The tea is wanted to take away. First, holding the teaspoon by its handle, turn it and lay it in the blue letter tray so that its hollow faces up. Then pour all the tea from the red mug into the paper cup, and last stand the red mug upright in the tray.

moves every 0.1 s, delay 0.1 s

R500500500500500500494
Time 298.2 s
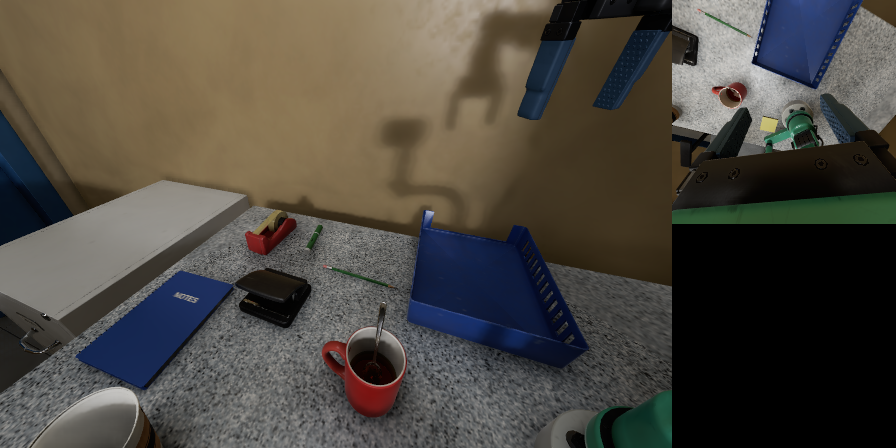C533 R557512313506599509598493519076

R495504498502501501500
R488511494504504501488
R480522490507507502500
R473531487510509503482
R467537485513511503500
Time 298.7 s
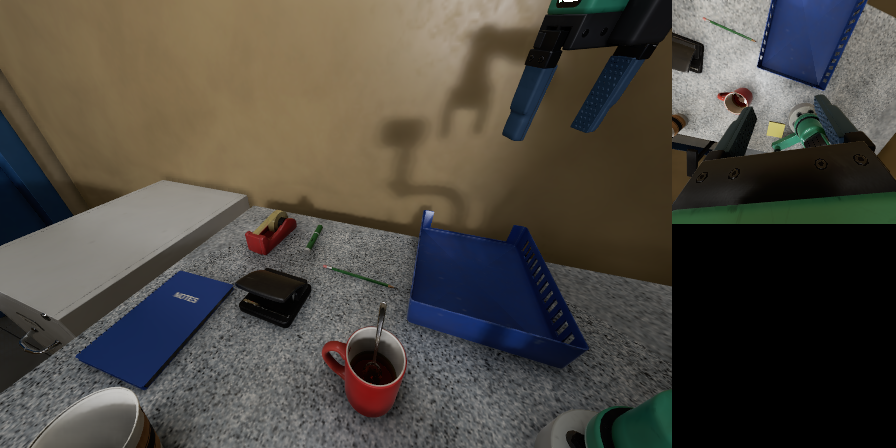C533 R549520310504598518599494510058

R464540485514512503494
R464542485514512503500
R464544485515513502494
R465543485515513501500
R464544486515513501494
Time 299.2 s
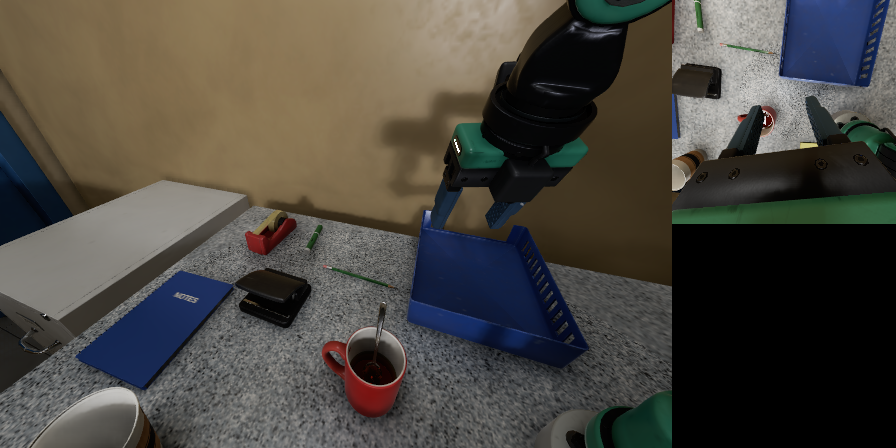C533 R531542302508591542599497487046

R466544487513513500500
R470542488511511500500
R475538491508508500500
R481532494504504500500
R487523497
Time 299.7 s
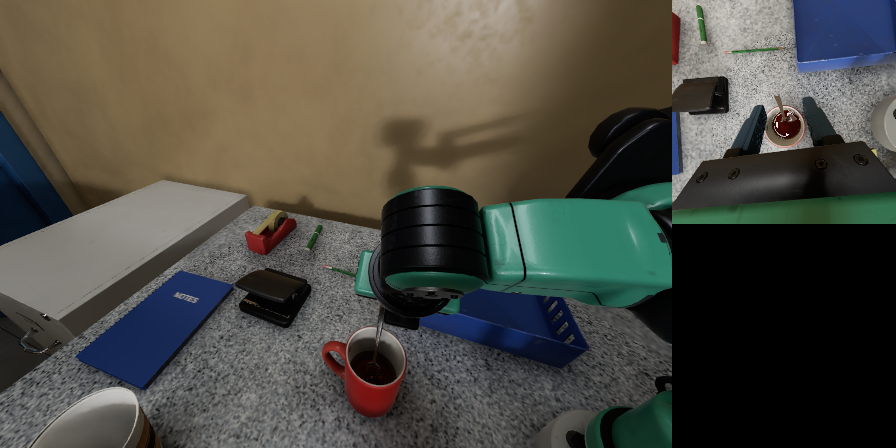C533 R517562297517582555596500471040

R492515499500500500500
R496510501
R499507502
hold
hold
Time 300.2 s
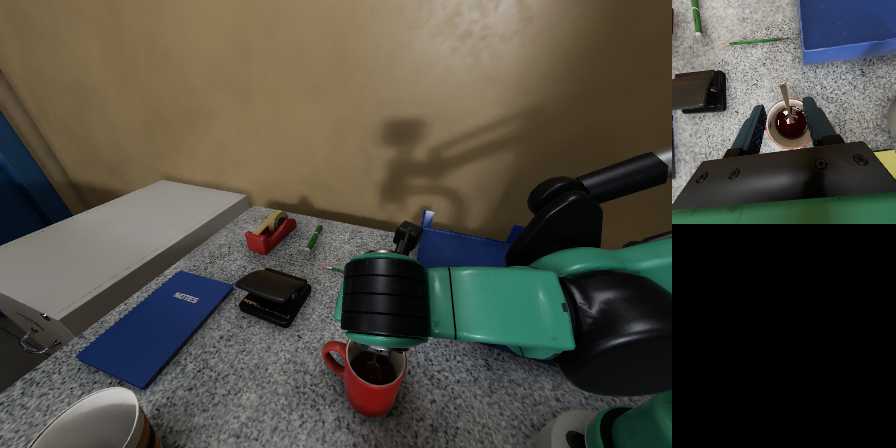C533 R515567297517582555596500471040

R500501501
R501508505
R503515510500501500500
R505520513
R505520513
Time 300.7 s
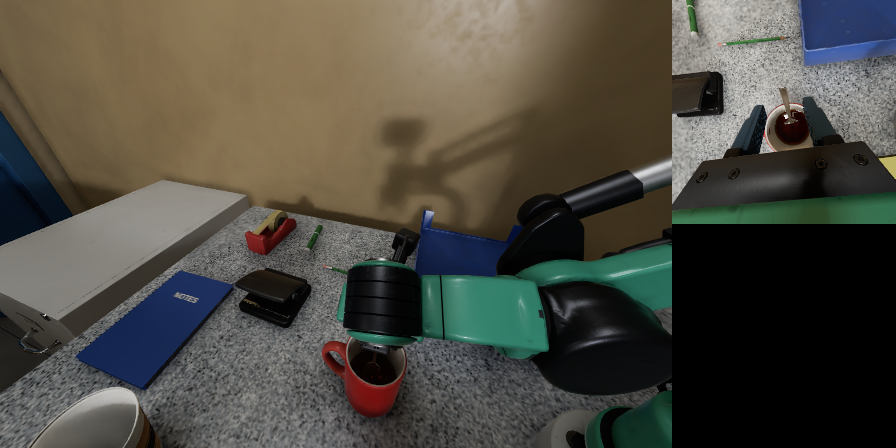C533 R516572301517582555595500470040

R504517511
R502511507
R501506504
hold
hold
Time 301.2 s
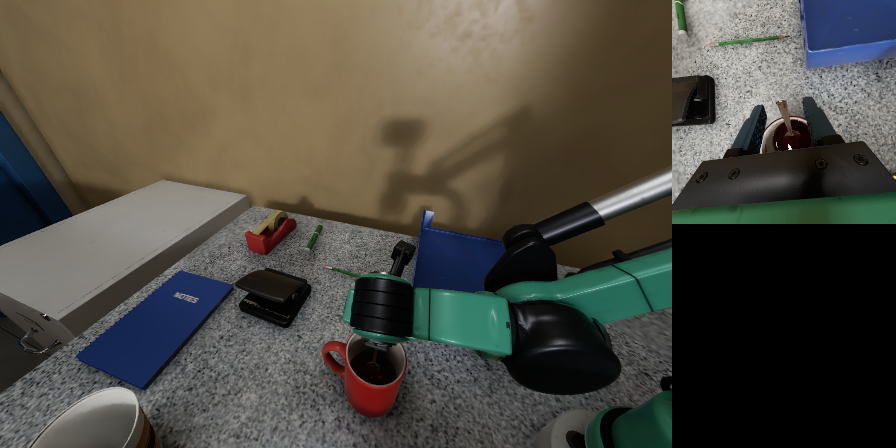C533 R517578304517582555595500470040

R500499500500500500460
hold
R500500500
hold
hold
hold
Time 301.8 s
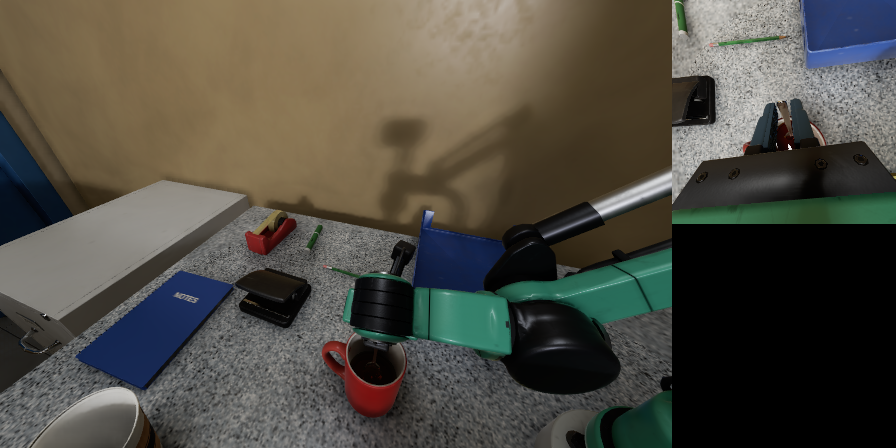C533 R517578304517582555595500470009

hold
hold
hold
hold
R500488499
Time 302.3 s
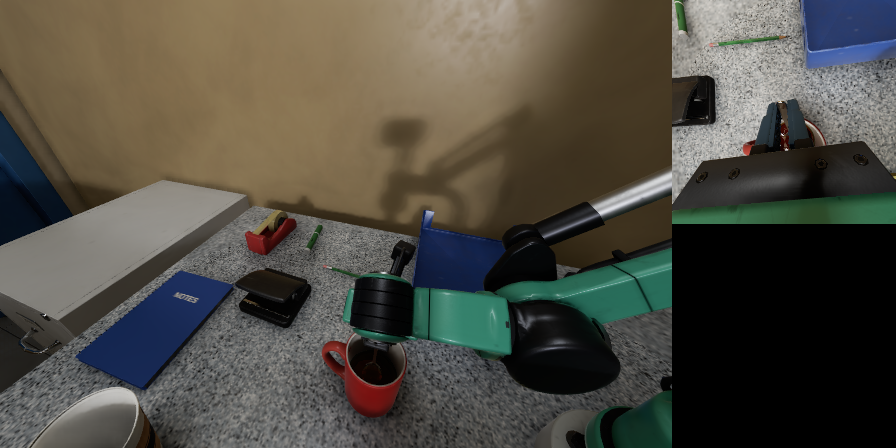C533 R517578304517582555595500470008

R499474498
R499458498
R499450498
R501451498499502500500
R504459501499504500500
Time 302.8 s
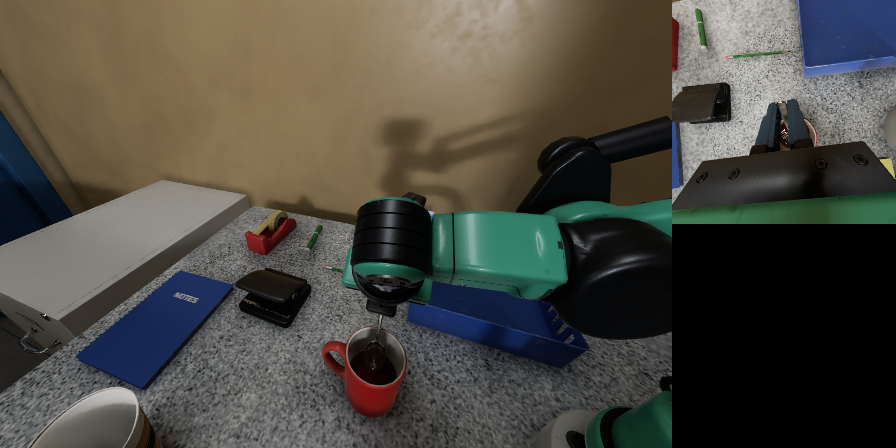C533 R517558303517582554595500469008

R512471508497508501500
R521482515494513503500
R530496522490523505500
R536506526487533508500
R538513528486540511500
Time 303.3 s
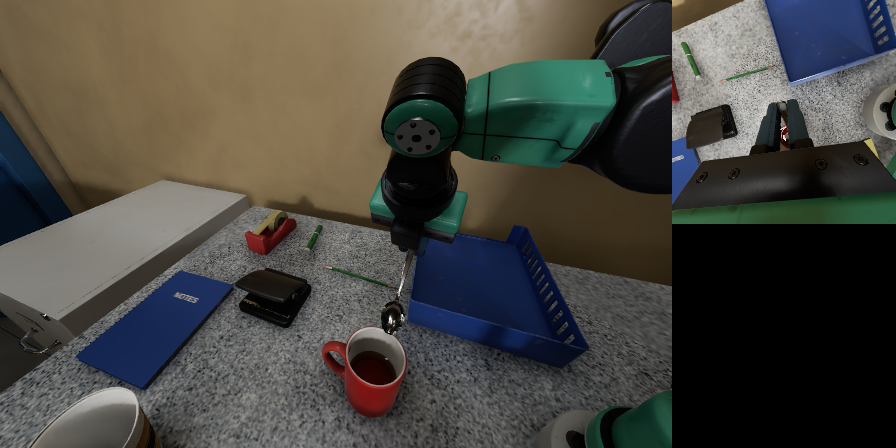C533 R528551311526590535580500441008

R537517528487543514500
R535520528489544517500
R533521529491544519500
R533522530494544520500
R533523532497545520500
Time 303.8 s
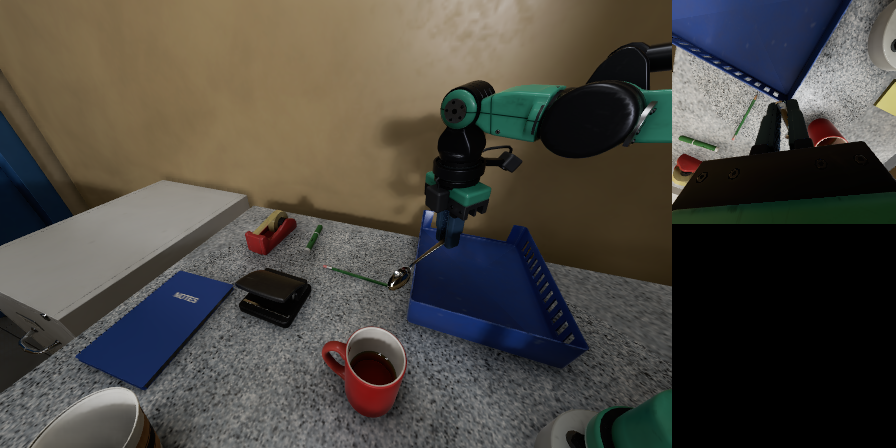C533 R546561326509600501516500401008

R532524532501545520500
R531525533504545520500
R531525534508544519500
R532526536511545518500
R533527536513544516500
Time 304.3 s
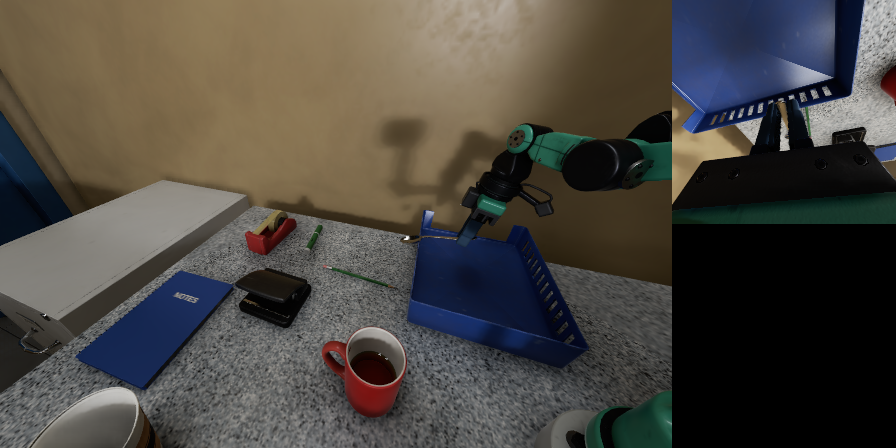C533 R563574343478596516441500420008

R534528536514541513500
R534528533512531509500
R531528530509521505500
R524526522505512502500
R515521514
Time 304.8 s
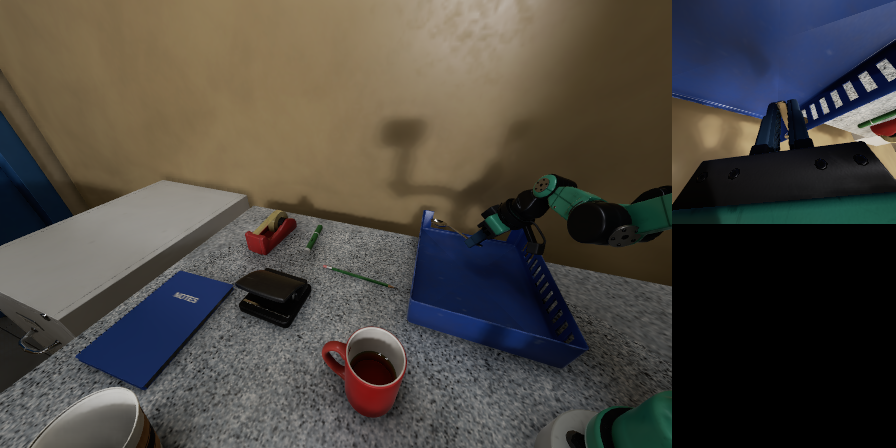C533 R579588359479587544409499458008

R507512506
hold
hold
hold
hold
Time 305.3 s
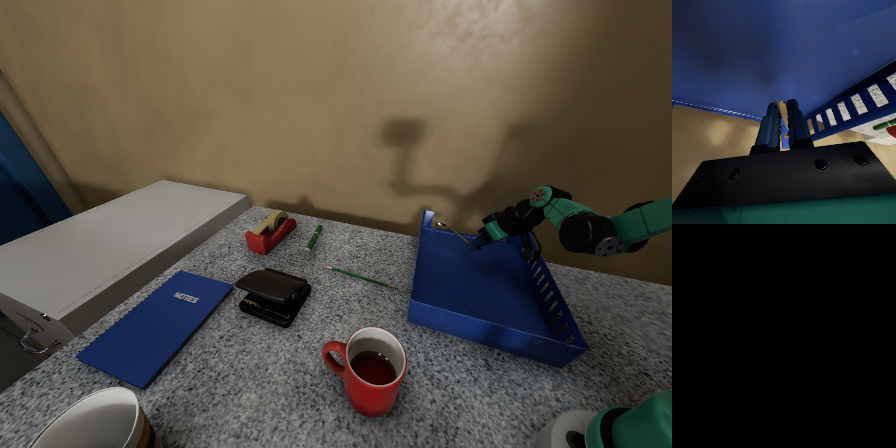C533 R580591360479587545409500458008

R500510501
R500520501
R500523501
R500521500
R500516500
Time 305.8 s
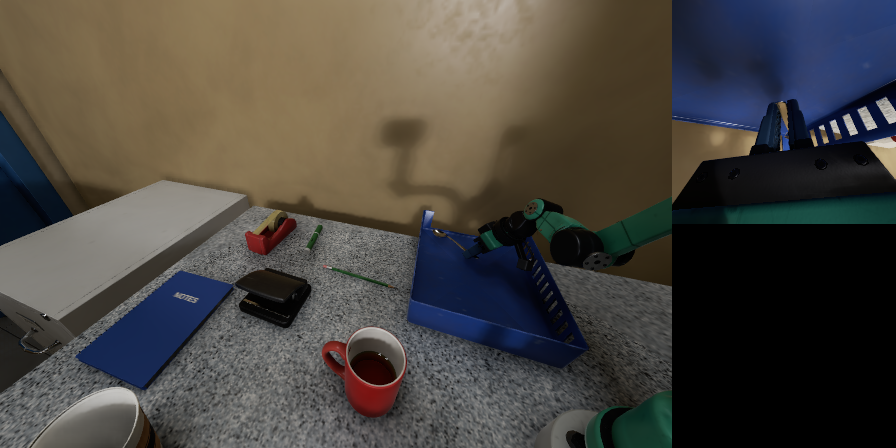C533 R580599360479587545409500458008

R500511500
hold
hold
hold
R500500500500500500516
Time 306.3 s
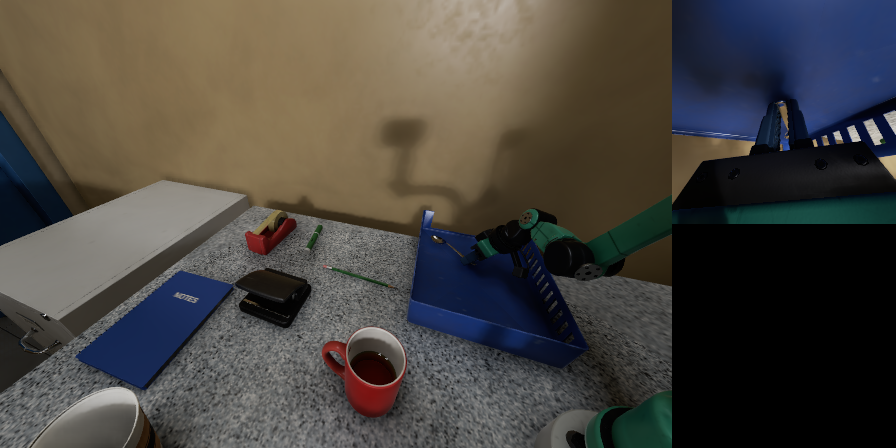C533 R580602360479587544409500458008

hold
hold
hold
hold
hold
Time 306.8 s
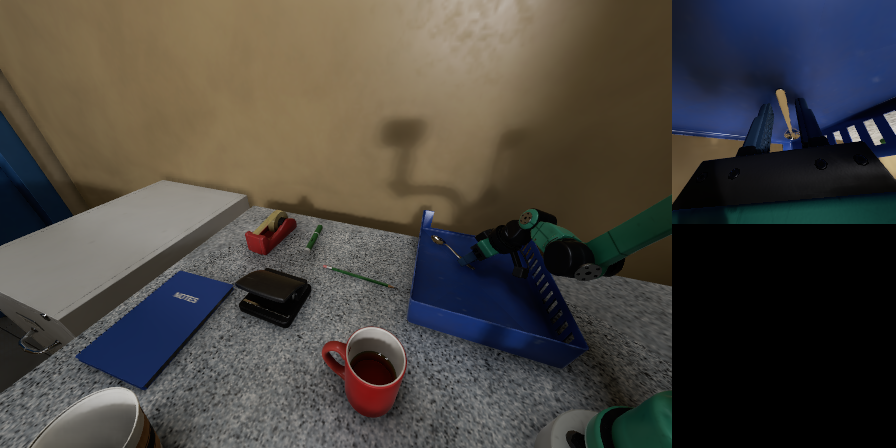C533 R580602360479587544409500458024

hold
hold
hold
R499491495
R496481489500499500500
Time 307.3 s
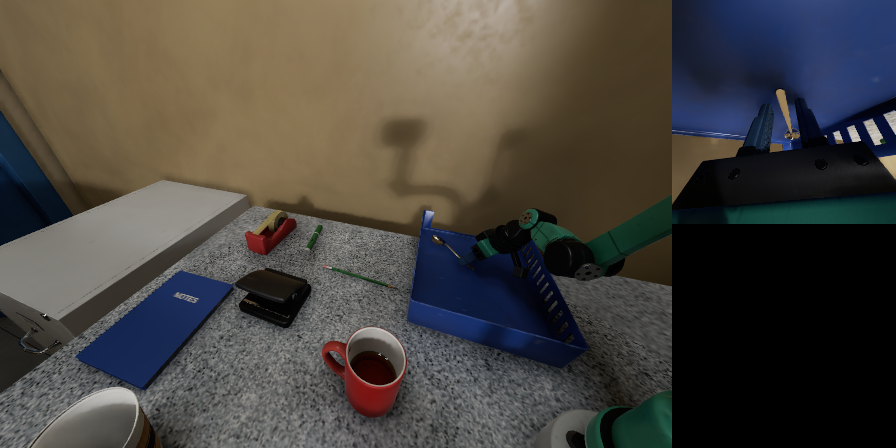C533 R580601360479587544409500458024

R486475481499498499500
R473474474496496498507
R462475467492492496500
R456477463488488493514
R454480462486485491500
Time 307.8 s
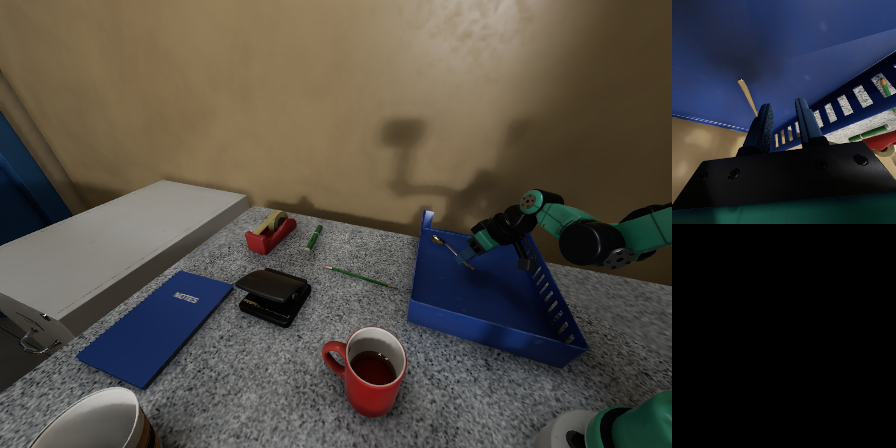C533 R566588346481592533414500449034

R452481461485483490511
R451482462485482489500
R451483462486482487500
R452484463487483486500
R451485462487483486500
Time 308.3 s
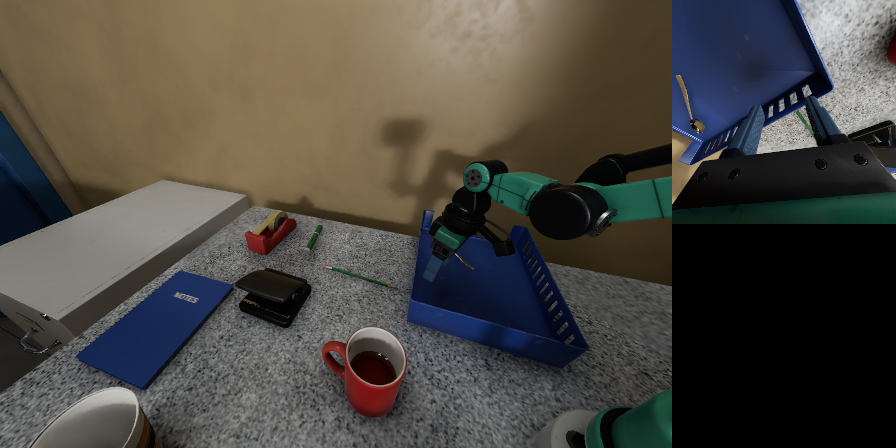C533 R541579327496600505433501425045

R450487463488483485500
R450489463489483485500
R450491464490483485500
R451493466491484485500
R451497467493487487500
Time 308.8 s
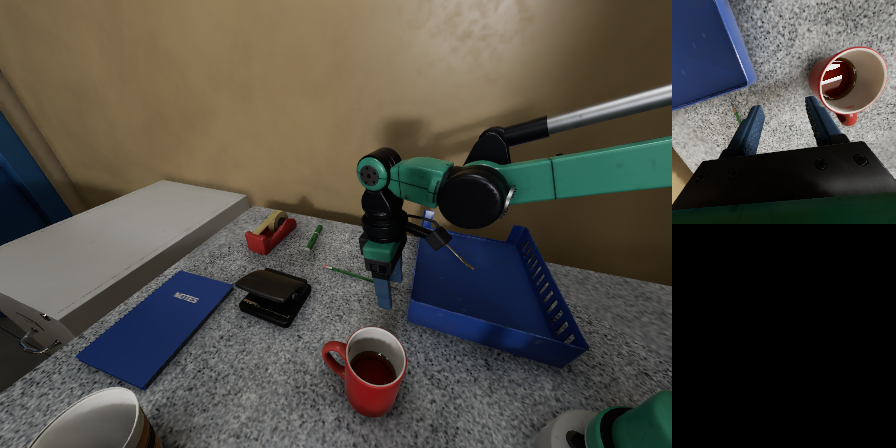C533 R517573308524597490458501409045

R455502470496492491500
R466507478498496496500
R476511485
R486511492
R493509496
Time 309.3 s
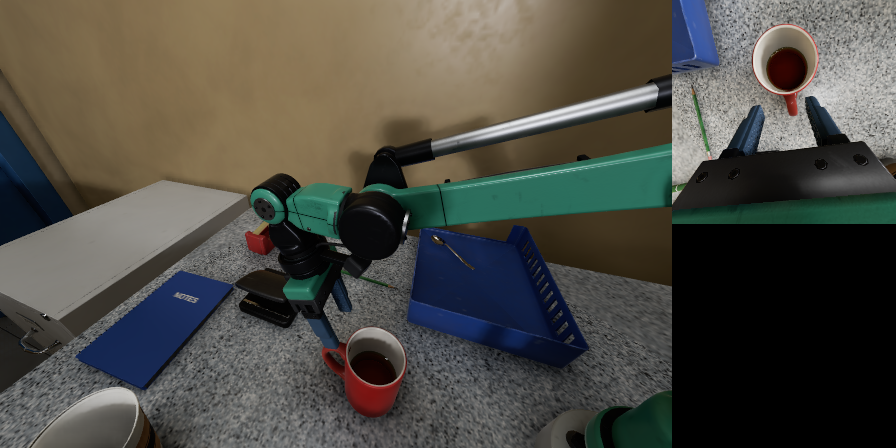C533 R501576298533594489466501406045

R497507499
R498505500
R499503500
hold
hold
